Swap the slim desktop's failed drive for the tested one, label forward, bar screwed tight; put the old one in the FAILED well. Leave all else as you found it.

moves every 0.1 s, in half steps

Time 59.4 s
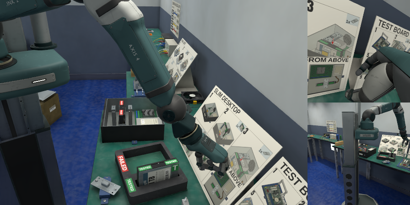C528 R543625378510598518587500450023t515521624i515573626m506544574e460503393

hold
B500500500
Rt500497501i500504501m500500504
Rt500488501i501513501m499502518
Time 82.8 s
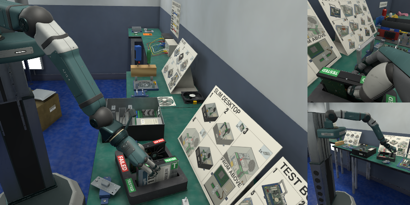C528 R502640399561576522534500406019t514528624i524562625m507563625e409535441

R498422501
R498402501
R499392502498498501500
R496386514496492507500t505526490
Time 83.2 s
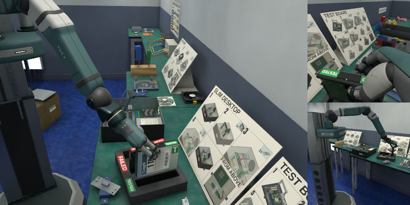C528 R502621399560577521534499406019t514528624i524562625m507563625e408518442

R489390528492484517500
R479410550486472531500
R468436568484458544500
R462458578481450549500
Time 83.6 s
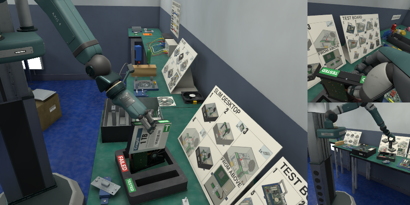C528 R496606409535591524554501416019t514528624i524562625m507563625e404499447

R463468580483446549500
R463476580485442548500
R463480580486440546500
R461484580488438543500
